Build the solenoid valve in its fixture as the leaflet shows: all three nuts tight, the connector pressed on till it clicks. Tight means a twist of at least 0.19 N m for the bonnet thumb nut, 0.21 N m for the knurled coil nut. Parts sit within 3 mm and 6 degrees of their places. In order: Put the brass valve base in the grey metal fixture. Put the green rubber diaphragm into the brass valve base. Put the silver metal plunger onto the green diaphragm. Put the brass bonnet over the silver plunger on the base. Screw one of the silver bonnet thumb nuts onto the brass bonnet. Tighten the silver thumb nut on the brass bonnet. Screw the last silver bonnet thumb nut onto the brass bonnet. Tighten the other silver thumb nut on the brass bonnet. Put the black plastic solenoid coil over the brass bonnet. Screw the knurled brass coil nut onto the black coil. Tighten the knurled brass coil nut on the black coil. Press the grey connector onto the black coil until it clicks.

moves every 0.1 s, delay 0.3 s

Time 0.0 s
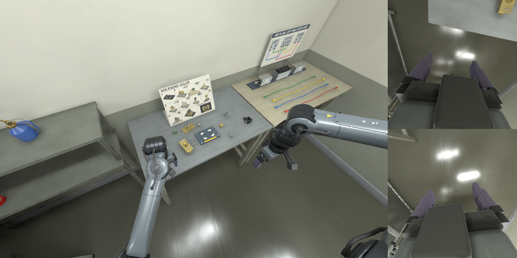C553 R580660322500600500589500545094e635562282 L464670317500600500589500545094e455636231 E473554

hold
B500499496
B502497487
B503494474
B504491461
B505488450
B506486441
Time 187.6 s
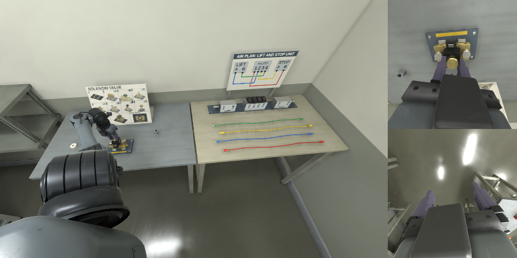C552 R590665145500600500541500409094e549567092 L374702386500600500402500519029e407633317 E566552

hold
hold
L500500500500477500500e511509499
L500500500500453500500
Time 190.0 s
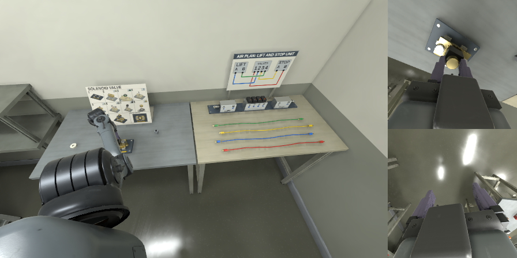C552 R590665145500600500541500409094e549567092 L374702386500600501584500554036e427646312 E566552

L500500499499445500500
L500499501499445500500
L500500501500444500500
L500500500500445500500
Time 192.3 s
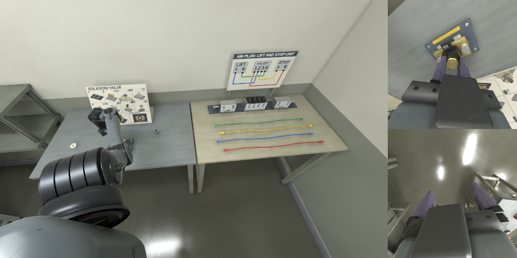C552 R590665145500600500541500409094e549567092 L374702386500600500422500562030e426640322 E566552

L500501500500553500500
L499501500500553500500
L499500500500553500500
L499500500500553501500
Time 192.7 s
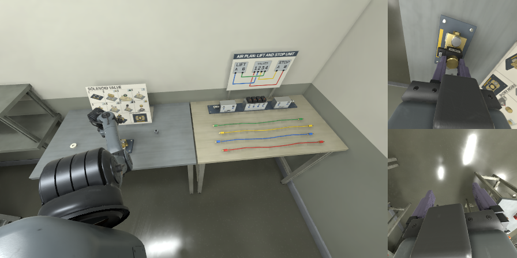C552 R590665145500600500541500409094e549567092 L374702386500600500491500600030e426644316 E566552

L499500500500553501500
L500500500500553500500
L500501500500553500500
L500501500500553500500
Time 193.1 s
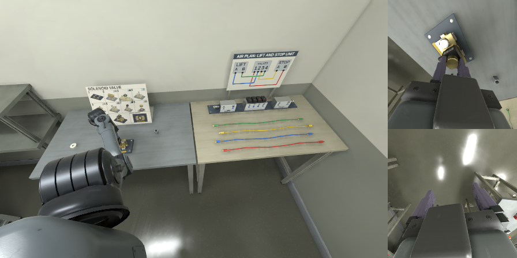C552 R590665145500600500541500409094e549567092 L374702386500600500566500575030e426646313 E566552

L500501500500552500500
L500501500500553501500
L500501500500553501500
L500500500500552500500
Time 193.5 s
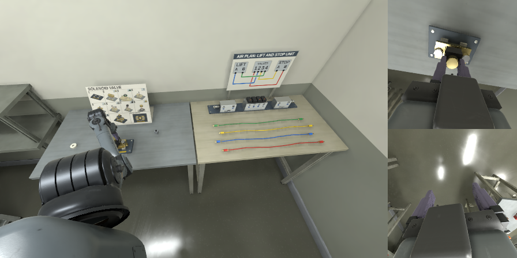C552 R590665145500600500541500409094e549567092 L374702386500600500600500504030e426647312 E566552

L500500500500551500500
L500500500500552500500
L500500500500549501500
L500500500500529501500
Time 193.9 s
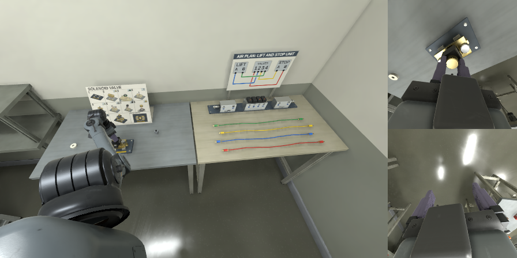C552 R590665145500600500541500409094e549567092 L374702386500600500572500431030e424646312 E566552

L500500500500509500500
hold
L500500500500500500500
L500500500500501500500
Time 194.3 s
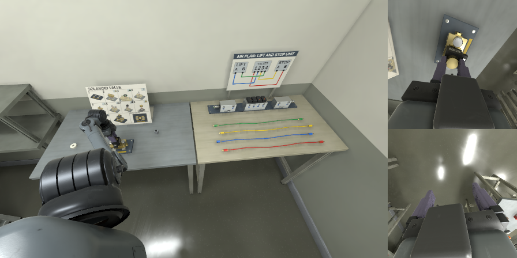C552 R590665145500600500541500409094e549567092 L374702386500600500523500403030e421644313 E566552

L500500500500510500500
L500500500500519500500e492495503
L500500500500522500500
L500500500500522500500
L500500500500523500500
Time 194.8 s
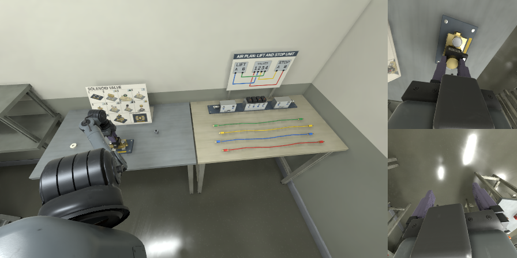C552 R590665145500600500541500409094e549567092 L374702386500600500517500401030e420643314 E566552

L500500500500523500500
L500500500500523500500
L500500500500523500500
L500500500500523500500
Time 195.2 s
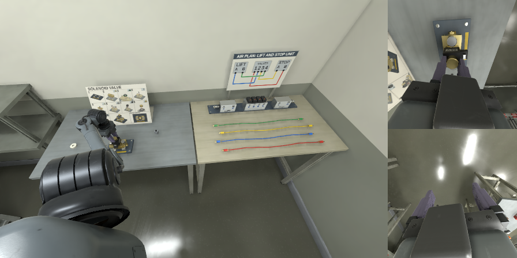C552 R590665145500600500541500409094e549567092 L374702386500600500487500401030e417641315 E566552

L500500500500522500500
L500500500500517500500
L500500500500495500500
L500500500500490500500
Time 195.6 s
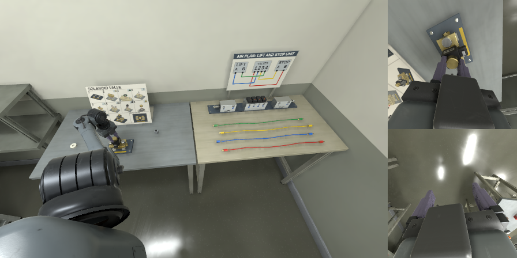C552 R590665145500600500541500409094e549567092 L374702386500600500450500413029e413638316 E566552

hold
hold
hold
L500500500500509500500
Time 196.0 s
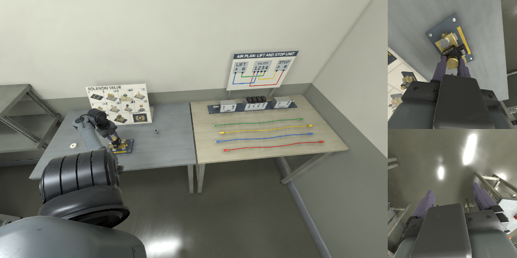C552 R590665145500600500541500409094e549567092 L374702386500600500446500416029e413638316 E566552

L500500500500519500500
L500501500500523500500e497497501
L501500500500525500500e501501500
L501500499500525500500e500500500
L500500500500523500510e499499500
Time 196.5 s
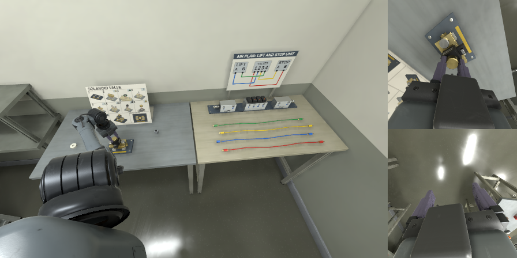C552 R590665145500600500541500409094e549567092 L374702386500600500436500424030e411637316 E566552

L500500500500514500506
L500500500500505500500
hold
hold
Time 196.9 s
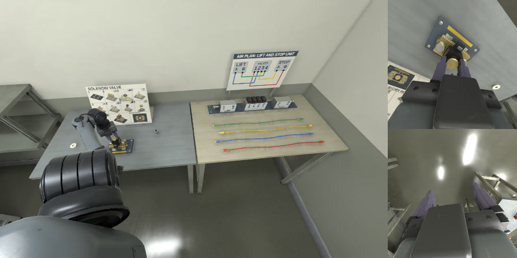C552 R590665145500600500541500409094e549567092 L374702386500600500413500451030e411637316 E566552

hold
hold
hold
L506487504500496500500e517506507
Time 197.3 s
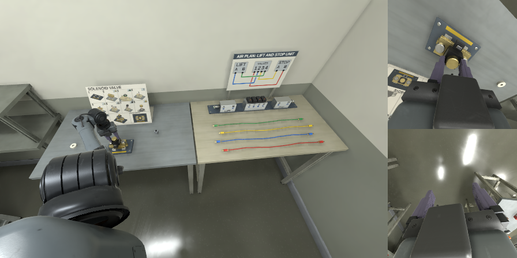C552 R590665145500600500541500409094e549567092 L374702386500600500410500455036e411637316 E566552

L513475507500490500505e533510514
L523479512500478500500e535510512
L529490514499467500500
L532500516499463500500
L532505517500463500500
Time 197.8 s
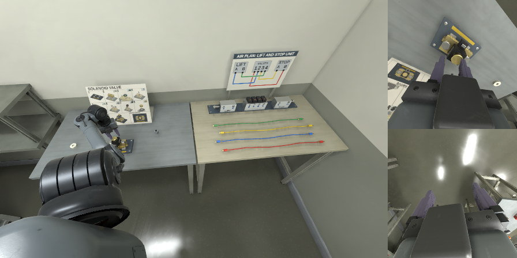C552 R590665145500600500541500409094e549567092 L378695388500600501416501445036e418639319 E566552

L532508517500463500500
L532510517500463500500
L532512517500463500500
L531513516500464500500
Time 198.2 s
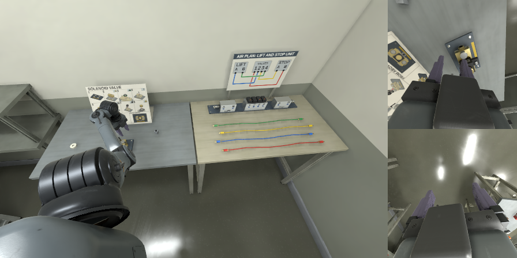C552 R590665145500600500541500409094e549567092 L392696395500600500459500409041e428642320 E566552

L532514517501464500500
L532514517501463500500
L532514516500463500500
L532514517500463500500
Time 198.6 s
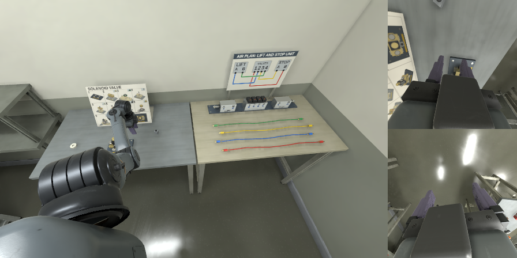C552 R590665145500600500541500409094e549567092 L406701403500600499514499401041e433644320 E566552

L531513517500464500500
L529513516500465500500
L526513514501470501500
L521513511501476501500
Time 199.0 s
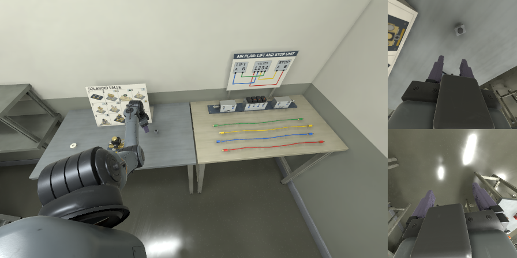C552 R590665145500600500541500409094e549567092 L420708411500600499566499425041e438643323 E566552

L514514507500486500500
L508512504
L503507501
hold
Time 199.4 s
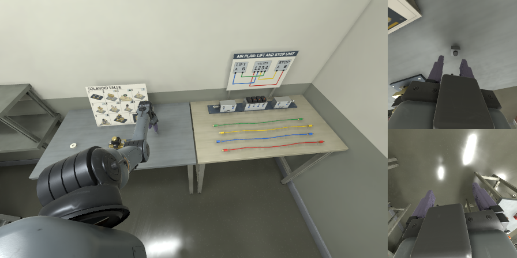C552 R590665145500600500541500409094e549567092 L431714416500600500591500459041e443640328 E566552

L500501500
hold
hold
hold
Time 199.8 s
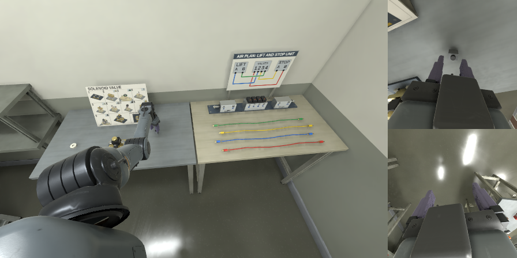C552 R590665145500600500541500409094e549567092 L432716417500600500592500460041e444639330 E566552

L500511500500496500500
L501522500501493500500
L501521500501495500500
L501515499
L500507500
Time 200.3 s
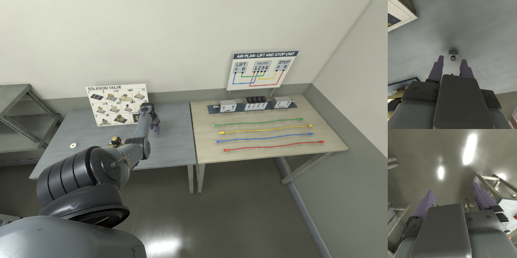C552 R590665145500600500541500409094e549567092 L432718417500600500592500462041e444638331 E566552

hold
hold
L500500500500500500473
hold
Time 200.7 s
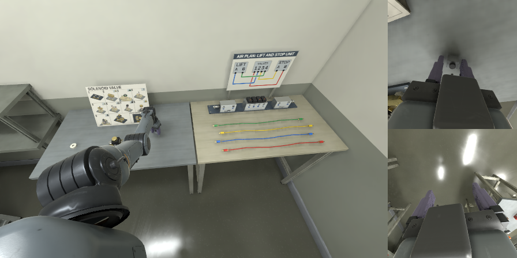C552 R590665145500600500541500409094e549567092 L433725417500600500594500466041e444636334 E566552

hold
hold
hold
hold
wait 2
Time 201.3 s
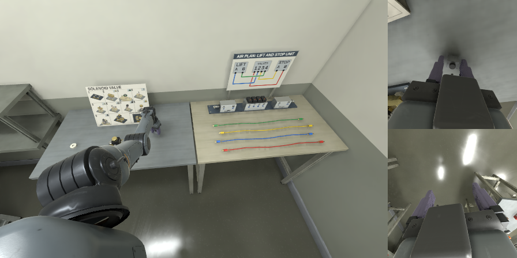C552 R590665145500600500541500409094e549567092 L433725417500600500594500466033e444636334 E566552

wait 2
L491488494500498500500
L480475486500496500500
L467472476499494500500
L459472471499491500500
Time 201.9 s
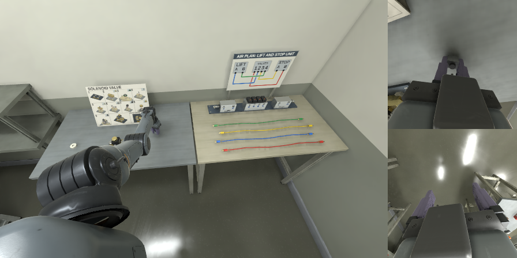C552 R590665145500600500541500409094e549567092 L432725417500600500594500466025e444636334 E566552

L455472469500489500500
L454472468500489500500
L453472468499490500500
L453472469500490500500
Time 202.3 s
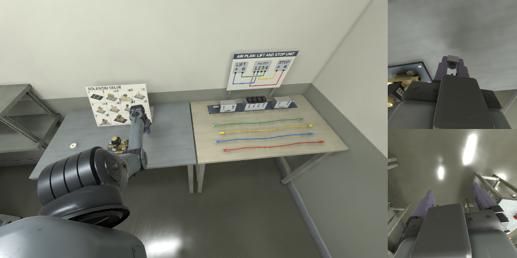C552 R590665145500600500541500409094e549567092 L417712406500600501597500477025e441646320 E566552

L454472470503489502500
L454474469505489503500
L453481469504489503500
L454492470502490502500
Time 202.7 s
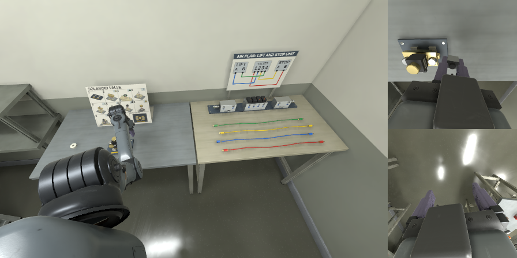C552 R590665145500600500541500409094e549567092 L397700392500600502600500493025e437650310 E566552

L469511479499494500500
L485527488496497498500
L496527495495499497500
L499518498496500497500
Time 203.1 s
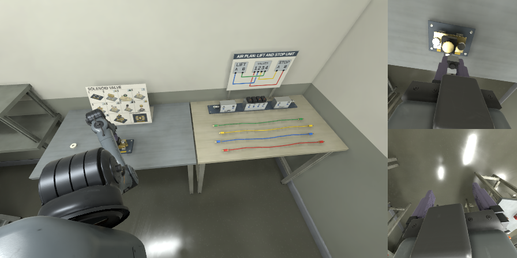C552 R590665145500600500541500409094e549567092 L377694379496600507600504509025e433652303 E566552

L500509500
hold
L501500500
hold
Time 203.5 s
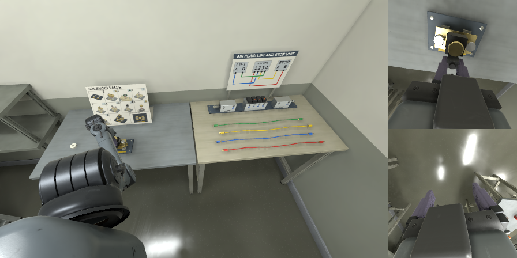C552 R590665145500600500541500409094e549567092 L375704376500600501600500510025e430651304 E566552

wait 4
L500501500499500500500
L500502501
L499503502
L500504501
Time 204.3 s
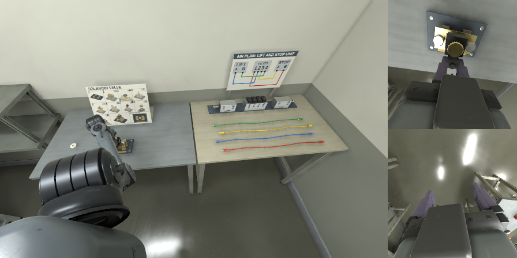C552 R590665145500600500541500409094e549567092 L375704376500600501600500510025e430651304 E566552

L500505500
L500505499
L500504500
hold
